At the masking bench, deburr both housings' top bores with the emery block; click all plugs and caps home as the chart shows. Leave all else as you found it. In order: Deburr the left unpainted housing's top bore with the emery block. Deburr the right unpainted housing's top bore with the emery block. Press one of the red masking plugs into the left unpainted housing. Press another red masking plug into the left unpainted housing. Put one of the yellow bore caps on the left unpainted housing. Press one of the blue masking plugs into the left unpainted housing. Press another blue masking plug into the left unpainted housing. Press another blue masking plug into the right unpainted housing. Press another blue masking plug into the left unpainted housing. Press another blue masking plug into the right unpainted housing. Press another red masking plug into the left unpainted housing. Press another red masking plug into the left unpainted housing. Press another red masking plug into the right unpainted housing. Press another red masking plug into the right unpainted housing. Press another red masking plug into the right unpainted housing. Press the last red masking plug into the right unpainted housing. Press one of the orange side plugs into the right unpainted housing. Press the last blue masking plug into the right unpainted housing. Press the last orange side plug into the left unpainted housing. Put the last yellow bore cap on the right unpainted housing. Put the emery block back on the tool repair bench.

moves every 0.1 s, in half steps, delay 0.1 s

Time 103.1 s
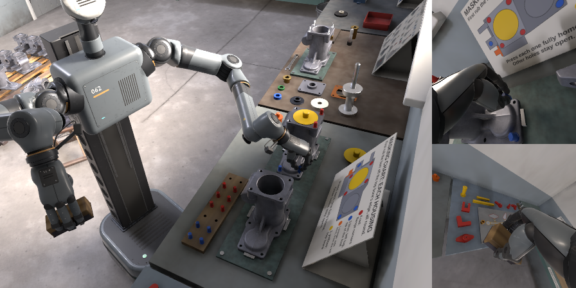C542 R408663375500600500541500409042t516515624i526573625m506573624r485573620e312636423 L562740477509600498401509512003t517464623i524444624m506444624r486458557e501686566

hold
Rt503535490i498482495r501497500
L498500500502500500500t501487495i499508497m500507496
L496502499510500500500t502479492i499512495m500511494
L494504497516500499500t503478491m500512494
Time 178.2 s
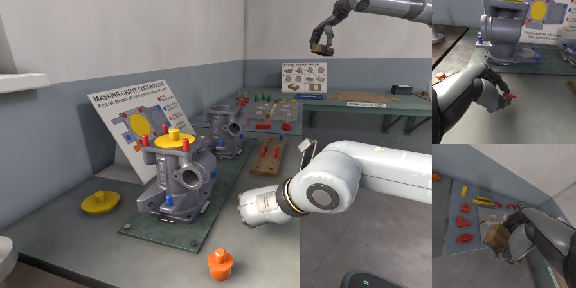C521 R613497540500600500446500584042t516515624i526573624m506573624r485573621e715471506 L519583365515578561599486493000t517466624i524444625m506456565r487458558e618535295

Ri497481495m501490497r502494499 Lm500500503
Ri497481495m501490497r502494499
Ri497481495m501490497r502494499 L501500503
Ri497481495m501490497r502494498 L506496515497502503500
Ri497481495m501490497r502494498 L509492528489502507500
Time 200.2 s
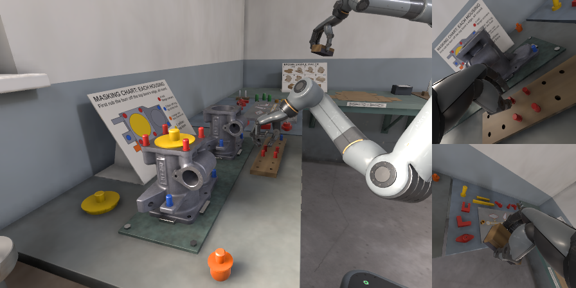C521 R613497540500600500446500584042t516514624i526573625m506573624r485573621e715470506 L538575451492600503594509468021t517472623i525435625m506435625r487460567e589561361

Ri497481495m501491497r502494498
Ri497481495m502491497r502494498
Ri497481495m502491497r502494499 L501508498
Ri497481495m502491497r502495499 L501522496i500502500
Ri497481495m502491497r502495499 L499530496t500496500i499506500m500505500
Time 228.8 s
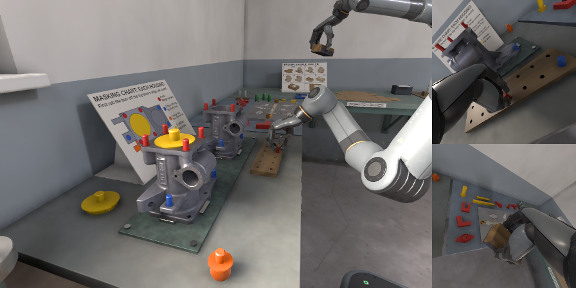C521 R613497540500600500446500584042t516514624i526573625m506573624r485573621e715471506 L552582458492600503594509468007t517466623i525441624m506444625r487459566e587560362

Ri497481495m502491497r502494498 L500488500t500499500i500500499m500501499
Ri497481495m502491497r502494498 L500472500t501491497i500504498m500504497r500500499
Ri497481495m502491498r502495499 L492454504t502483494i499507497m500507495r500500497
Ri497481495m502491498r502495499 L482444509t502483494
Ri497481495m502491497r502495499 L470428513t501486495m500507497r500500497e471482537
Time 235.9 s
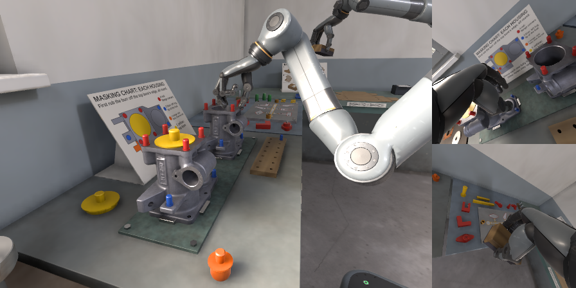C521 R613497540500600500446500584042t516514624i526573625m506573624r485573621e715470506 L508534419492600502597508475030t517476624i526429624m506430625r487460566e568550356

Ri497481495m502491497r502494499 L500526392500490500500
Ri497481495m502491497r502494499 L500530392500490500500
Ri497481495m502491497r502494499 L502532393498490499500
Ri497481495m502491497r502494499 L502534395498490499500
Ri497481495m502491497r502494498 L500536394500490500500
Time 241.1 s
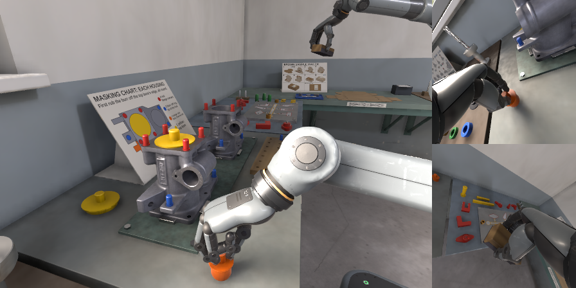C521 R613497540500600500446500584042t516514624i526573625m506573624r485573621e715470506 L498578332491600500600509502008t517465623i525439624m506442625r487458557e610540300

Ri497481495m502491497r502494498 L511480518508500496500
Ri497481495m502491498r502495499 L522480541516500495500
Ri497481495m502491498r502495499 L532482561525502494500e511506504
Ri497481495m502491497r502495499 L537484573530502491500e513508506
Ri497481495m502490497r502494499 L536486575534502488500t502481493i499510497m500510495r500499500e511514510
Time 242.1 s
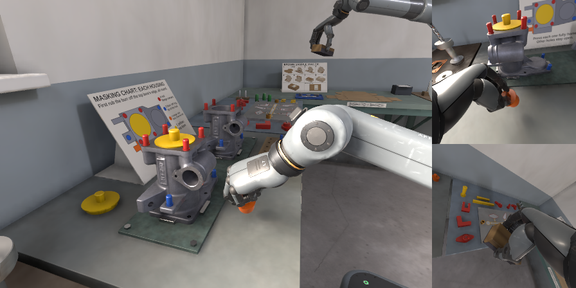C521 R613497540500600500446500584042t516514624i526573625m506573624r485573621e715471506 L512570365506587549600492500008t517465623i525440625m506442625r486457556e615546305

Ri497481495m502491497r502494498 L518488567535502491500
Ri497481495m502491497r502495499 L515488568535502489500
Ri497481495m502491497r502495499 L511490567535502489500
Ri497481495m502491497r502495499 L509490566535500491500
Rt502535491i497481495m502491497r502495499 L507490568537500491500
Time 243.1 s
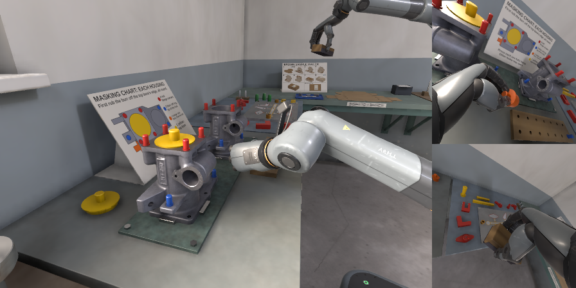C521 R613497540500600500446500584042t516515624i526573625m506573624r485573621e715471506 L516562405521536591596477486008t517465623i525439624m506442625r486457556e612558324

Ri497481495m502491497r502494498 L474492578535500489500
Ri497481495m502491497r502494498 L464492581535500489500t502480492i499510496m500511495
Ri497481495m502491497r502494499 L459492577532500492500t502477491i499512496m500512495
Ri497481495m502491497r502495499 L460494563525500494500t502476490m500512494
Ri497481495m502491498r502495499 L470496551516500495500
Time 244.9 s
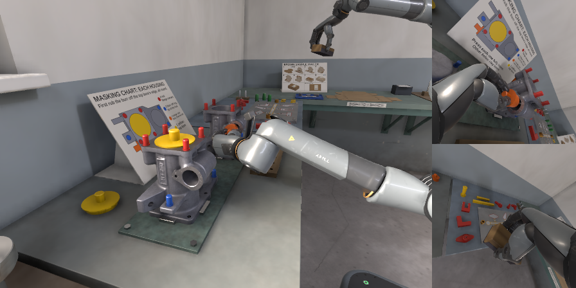C521 R613497540500600500446500584042t516515624i526573625m506573624r485573621e715471506 L506559432524502597594474477008t517465623i525439624m506442625r486457556e600563343

Ri497481495m502491497r502494498
Ri497481495m502490497r502494498 L502502501
Ri497481495m502490497r502494498 L506506502498498499500
Ri497481495m502491497r502495499 L505506504
Ri497481495m502491497r502495499 L504502506
Ri497481495m502491497r502495499 L504500508
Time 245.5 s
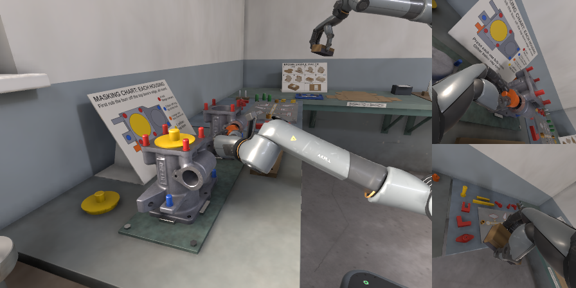C521 R613497540500600500446500584042t516514624i526573625m506573624r485573620e715471506 L507560433523503597594474478008t517465623i525439624m506442625r486457556e601563344

Ri497481495m502491497r502495499 L503500509
Ri497481495m502491497r502495499 L504500512
Ri497481495m502491497r502495499 L506500515
Ri497481495m502491497r502495499 L506498519
Ri497481495m502491497r502495499 L509498524e496500501
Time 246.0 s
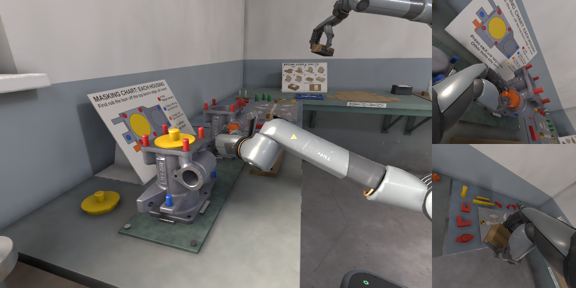C521 R613497540500600500446500584042t516515624i526573625m506573624r485573621e715471506 L508560437523503597594474478008t517465623i525439624m506442625r486457556e601564346

Ri497481495m502491497r502494499 L508500526e491498490
Ri497481495m502491498r502494499 L508500526e493498496
Ri497481495m502491498r502494499 L507500517
Ri497481495m502491497r502494499 L504498508
Ri497481495m502490497r502494498 Lt501481493i499510497m500510496
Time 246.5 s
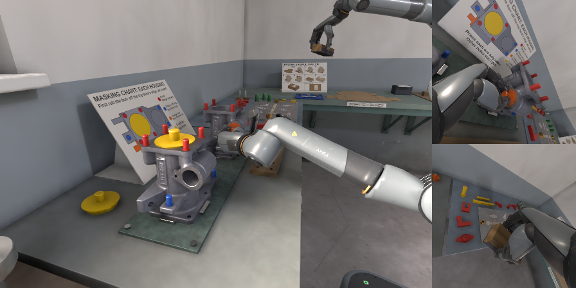C521 R613497540500600500446500584042t516515624i526573625m506573624r485573621e715471506 L510560441523503597594474479008t517465623i525440624m506442624r486457556e600564345

Ri497481495m502491497r502494498 L502498507t501479492i499511496m500511495
R504500501i497481495m502491497r502494498 Lt502476491i499512496m500512495
Ri497481495m502491497r502495499 L504500512
Ri497481495m502491497r502495499 L507500517
Ri497481495m502491497r502495499 L509498524
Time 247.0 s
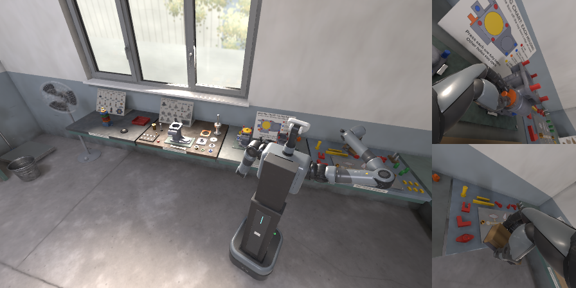C537 R761711532500600500579500561042t516514624i526573625m506573624r485573620e736684427 L655775627599503485487474404007t517465623i525440624m506442624r486457556e567778529

Ri497481495m502491497r502495499 L532498492
Ri497481495m502491497r502495499 L532498492t503476490i499511496m500512494
R510504498i497481495m502491497r502495499 Lt503479492i499509497m500510495
Ri497481495m502491497r502495499 L522500494t501491497i500504499m500504498
Ri497481495m502491497r502495499 L515500496t500501500i500499500m500500501
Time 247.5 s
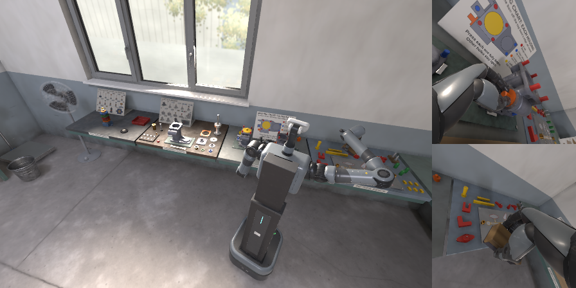C537 R761711532501600500579500561042t516515624i526573625m506573624r485573621e735684428 L655775627599503486487474404007t517465623i525440624m506442624r486457556e567778528

Rt503535491i497481495m502491497r502495499 Lt500501500i500499500m500499500
Ri497481495m502491498r502494499 L515498496500502500500t500502500i500498500m500498500
Ri497481495m502491498r502494499 L514498497t500503501i500498500m500498500
R504500502i497481495m502491497r502494499 L514500497t500506501i500496500m500495500
Ri497481495m502490497r502494498 L512500497t500509501i501494500m500492500r500501504
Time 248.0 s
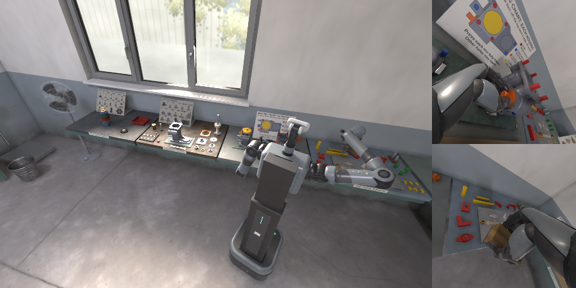C537 R761711532500600500579500561042t516515624i526573625m506573624r485573621e735683427 L656775627599503485486474404011t517466622i525437624m506440624r486457556e567778529

Ri497481495m502490497r502494498 Lt500510501i500496500r500501505
R502502501i497481495m502491497r502494499 L511498496t500511502i500499500m500497500r500501505
Ri497481495m502491497r502495499 Lt500511502r500501505
Ri497481495m502491497r502495499 L511498494t500511502r500501505
R503500497i497481495m502491497r502494499 Lt500514502i500498500m500498500r500501504
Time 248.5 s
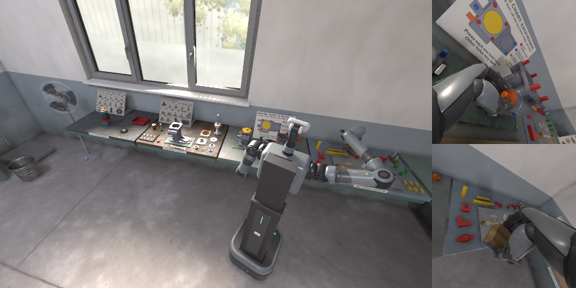C537 R761711532500600500579500561042t516515624i526573625m506573624r485573621e736685428 L656775627599503485486474405021t517471622i525433624m506433624r487459564e567778529

Ri497481495m502491497r502494499 L509498493t499517502i500495500m500495500r500501502
Ri497481495m502491497r502494499 L509498495t499517501
Ri497481495m502491497r502494498 L501498498t499508500
Ri497481495m502491497r502494498 L493498501t500496500
Ri497481495m502491497r502494499 L476500505t500492500
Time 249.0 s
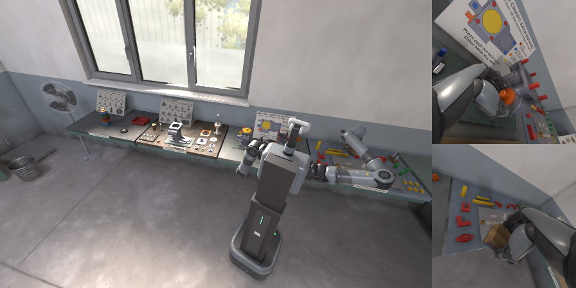C537 R762712532500600500579500561042t516514624i526573625m506573624r485573621e736685428 L656774627599503484486474405042t516487624i526428624m506428624r487460566e567778529

Ri497481495m502491497r502495499 L458502510t500495500m500501501
Ri497481495m502491497r502495499 L450500511502500501500t500493499i500504500m500504500
Ri497481495m502491497r502494499 L447498506t500494500m500505500
Ri497481495m502491497r502494499 L456494481507504509500m500506500
Ri497481495m502491497r502494499 L471488451512508518500t500496500i500504500
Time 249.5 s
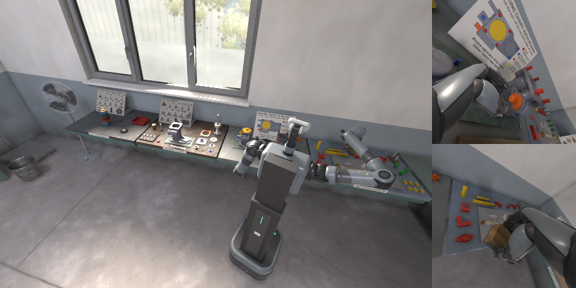C537 R762712532500600500579500561042t516514624i526573625m506573624r485573621e736685428 L645774628599504485486475404028t517476624i525432624m506432625r487460566e561777529

Ri497481495m502491497r502494498 L484486426516510524500t500498499i500500501m500501499
Ri497481495m502491497r502494498 L492484414519512526500t501492498i500503499m500503498r500500499
Ri497481495m502491498r502494498 L501486413519512528500t500498500i500501500m500501500r500500501
Ri497481495m502491498r502495499 L508490416520514530500t500496500i500503500m500502500r500500499
R500500500i497481495m502491497r502495499 L518494423520514530500t501492498i500505499m500505499r500500497
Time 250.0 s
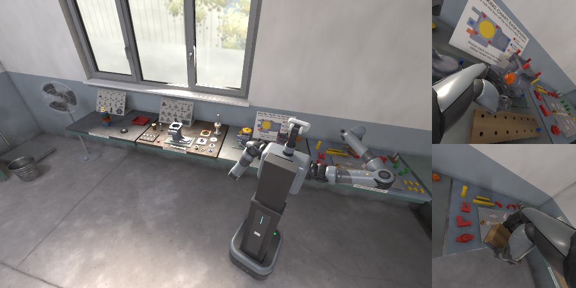C537 R762712532500600500579500561042t516515624i526573625m506573624r485573620e736685428 L642772605591534478481488403018t517470623i525435624m506436624r487460566e549774516

Ri497481495m502491497r502495499 L529498428520514528500t500501500i500500501m500499500r500500501
Ri497481495m502491497r502495499 L540504437520514528500t500504501i500498500m500497501r500500502
Ri497481495m502491497r502495499 L549512447520514530500r500500502
Ri497481495m502491497r502495499 L559516460520514530500i500499500
Ri497481495m502491497r502494499 L565520471519514528500
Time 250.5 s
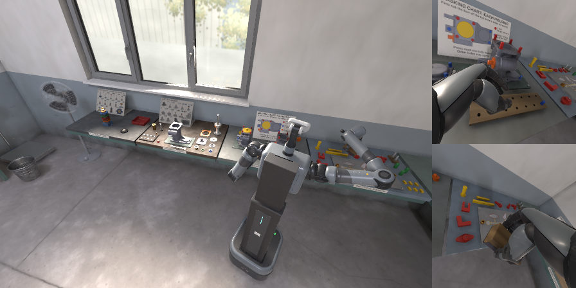C537 R762712532500600500579500561042t516515624i526573625m506573624r485573621e736685428 L653775589575562476471499404019t517471623i525435624m506435624r487460567e550775515

Ri497481495m502491497r502494499 L568522479519512528500
Ri497481495m502491497r502494499 L570522484520512530500
Ri497481495m502491497r502494499 L571520487520512530500
Ri497481495m502491497r502494498 L573518488520514530500
Ri497481495m502491497r502494498 L575518487520514528500
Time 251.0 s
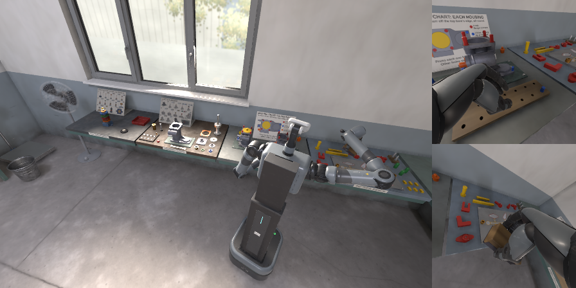C537 R762712532500600500579500561042t516514624i526573625m506573624r485573621e736685428 L671781585551584482459506409020t517471623i525435625m506435625r487460567e564778529

Ri497481495m502491497r502494499 L577516488520512528500
Ri497481495m502491498r502495499 L578514486520512528500
Ri497481495m502491498r502495499 L580512482520512530500
Ri497481495m502491497r502494499 L586512478520514530500e585478556
Ri497481495m502491497r502494499 L590510473520514528500e582460577
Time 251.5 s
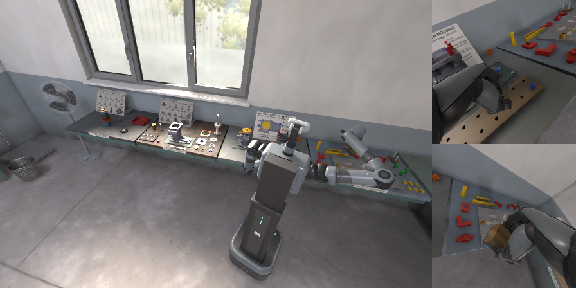C537 R762712532500600500579500561042t516515624i526573625m506573624r485573621e736685428 L692786581524597495446509416020t517471623i525435625m506435625r487460567e585775543

Ri497481495m502491497r502494499 L589508471519512528500e582446583
Ri497481495m502491497r502494498 L581506474518510525500e583442571
Ri497481495m502491497r502494498 L559512480513508516500e562454544
Ri497481495m502491497r502494498 L531518489506504507500e528474521
Ri497481495m502491497r502495499 L509514495e508490508
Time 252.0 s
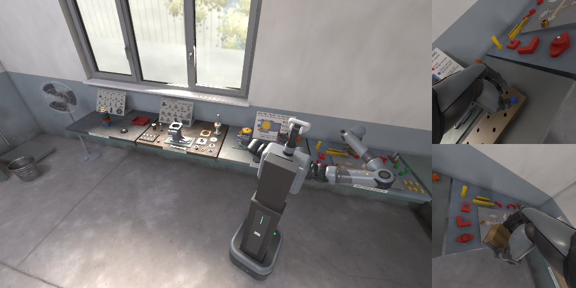C537 R762712532500600500579500561042t516514624i526573625m506573624r485573620e736685428 L710789576505600507438509422020t517471623i525435625m506435625r487460567e603763559

Ri497481495m502491497r502495499
R497498501i497481495m502491497r502495499
Ri497481495m502491497r502495499 L500500500
Ri497481495m502491498r502495499
Ri497481495m502491498r502495499
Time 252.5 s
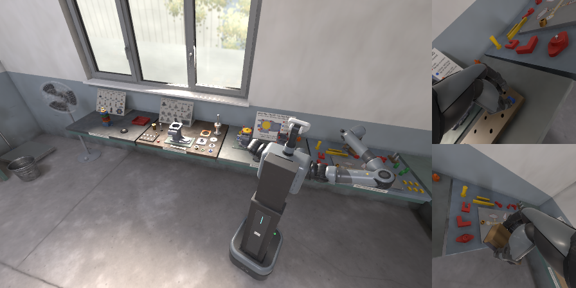C537 R762712532500600500579500561042t516515624i526573625m506573624r485573621e736685428 L710790576506600507438509422020t517471623i525435625m506435625r487460567e603763559

R499498497i497481495m502491497r502494499 L500510500
Ri497481495m502490497r502494499 L499522502t500499500i500502500m500502500
Ri497481495m502490497r502494499 L497528501t500495500i500505500m500505500
Ri497481495m502491497r502494499 L497526501i500505500m500505500
Ri497481495m502491497r502494498 L497518501t500496500i499505500m500505500
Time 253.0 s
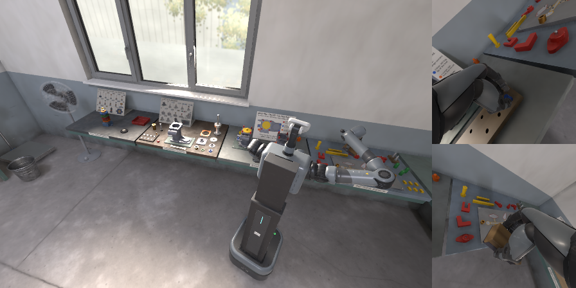C537 R762711532500600500579500561042t516514624i526573625m506573624r485573621e736684427 L710795576506600506438509422014t517469623i525438625m506438625r487460567e602763558

Ri497481495m502491497r502494498 Lt500496500i499506500m500505500
Ri497481495m502491497r502494498 L500500500t500496500i499506500m500505500
Ri497481495m502491497r502495499 Lt500496500i499506500m500505500
R499500502i497481495m502491497r502495499 L500498500t500496499i500503499m500502499
Ri497481495m502491497r502495499 L500488500t501487496i500506497m500505497r500500498
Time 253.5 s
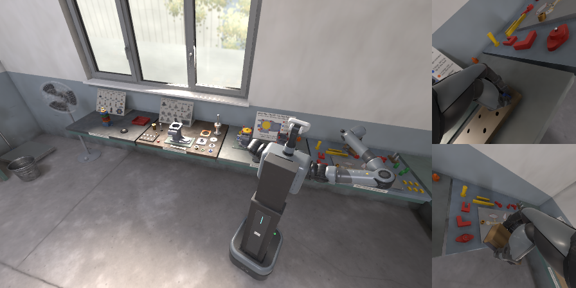C537 R762712532500600500579500561042t516514624i526573625m506573624r485573620e736684427 L709796577506600507438509422005t517466624i524444626m506444625r487460567e601764558

Ri497481495m502491497r502495499 L497474501t502480492i499509495m500508495r500500497
Ri497481495m502491497r502495499 L485466494t502483493i499508496m500507496r500500497
Ri497481495m502491497r502495499 L467468486t502484494i499509497m500508496r500500497
Ri497481495m502491497r502495499 L449468478499500502500t501486495r500500497
Ri497481495m502491498r502495499 L436464472i499509498m500508497r500500497e455510504
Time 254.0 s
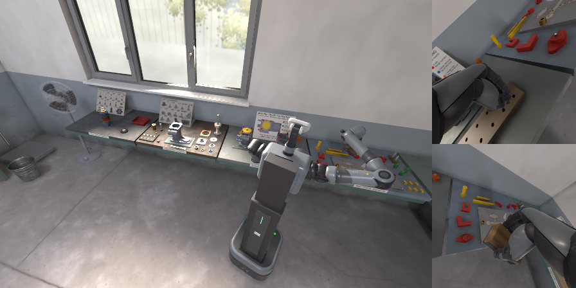C537 R762712532500600500579500561042t516515624i526573625m506573624r485573621e736685428 L703788574506600506438509422002t517463623i524445625m506444624r487460562e597765558

Ri497481495m502491498r502494499 L441468475t501487496i499508497m500507497r500500497
Ri497481495m502491497r502494499 L456478481r500500497
Ri497481495m502490497r502494499 L476488490
Ri497481495m502490497r502494498 L491496496i499507498r500499498
Ri497481495m502491497r502494498
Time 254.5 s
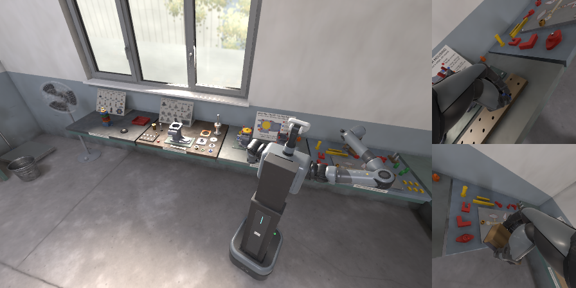C537 R762712532500600500579500561042t516514624i526573625m506573624r485573621e736685428 L693783569506600506438509422003t517464623i524445625m506444624r487459558e590766558

Ri497481495m502491497r502494499 Lr500499499
Ri497481495m502491497r502495499
Ri497481495m502491497r502495499 Lr500499499 B506500499
Ri497481495m502491497r502494499 B519500499
Ri497481495m502491497r502494499 B535500499
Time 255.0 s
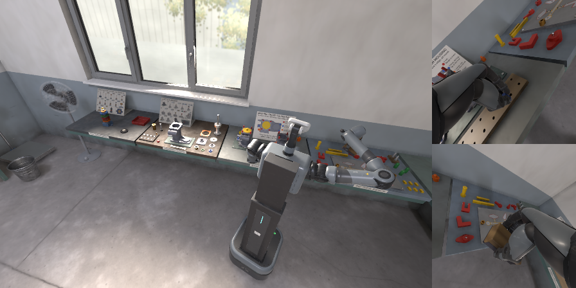C537 R762711533500600500579500561042t516514624i526573625m506573624r485573621e737685429 L694783570506600507438509422003t517464623i524445625m506444624r487458557e591766559

Ri497481495m502491497r502494499 B547500499
Ri497481495m502491497r502494498 B554500499
Ri497481495m502491497r502494498 L503502503 B557500499
Ri497481495m502491497r502494498 B554500499
Ri497481495m502491498r502495499 B547500499
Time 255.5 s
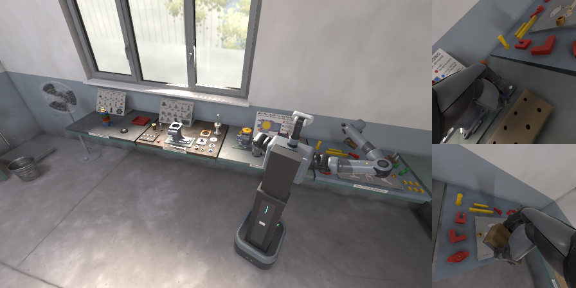C537 R779712559500600499579500561042t516514624i526573625m506573624r485573620e753685454 L711783596505600506437508422003t517464623i524445625m506444624r486458556e607766585

Ri497481495m502491498r502495499 B536500500
Ri497481495m502491497r502495499 B521500500
Ri497481495m502490497r502495499 B507500497
Ri497481495m502491497r502495499 B500500487
Ri497481495m502491497r502495499 B499500472
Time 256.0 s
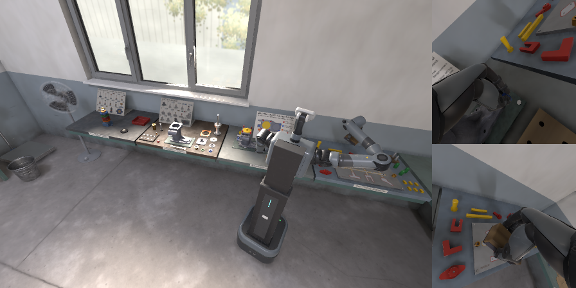C537 R785712565500600499580500560042t516515624i526573625m506573624r485573621e758685461 L717783603505600506436508423003t517464623i524445625m506444624r486458556e614766594

R500498496i497481495m502491497r502494499 B499500456
R506502501i497481495m502491497r502494499 L504502500 B500500444
Ri497481495m502491497r502494499 B500500436
R500498496i497481495m502491497r502494499 B500500430
Ri497481495m502491497r502494498 L499498497 B500500428
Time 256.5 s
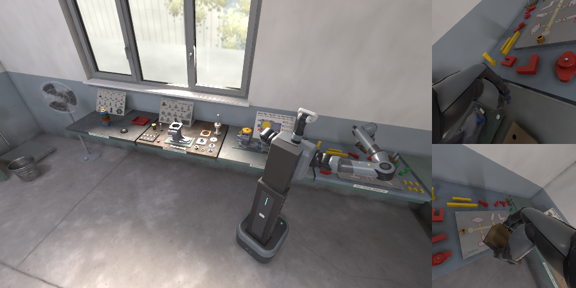C537 R794712533500600500591500542042t516515624i526573625m506573624r485573621e745684437 L736783584507600505422508438003t517464623i524445625m506444624r486458556e633766597

Ri497481495m502491497r502494498 B500500430
Ri497481495m502491497r502494499 B500500436
Ri497481495m502491498r502495499 B500500446
Ri497481495m502491498r502495499 B500500458
R497498503i497481495m502491497r502494499 B500500472
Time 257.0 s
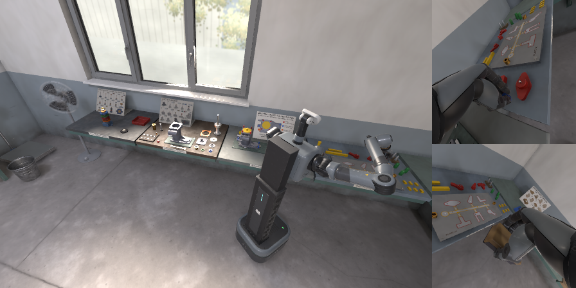C537 R796712497500600500598500520042t516515624i526573625m506573624r485573621e727683415 L751783560507600503410508457003t517464623i524445625m506444624r486458556e653766596

Ri497481495m502491497r502494499 L498500504 B500500488
R499500506i497481495m502491497r502494499 L498500506
Ri497481495m502491497r502494498
Ri497481495m502491497r502494498
Ri497481495m502491497r502494498
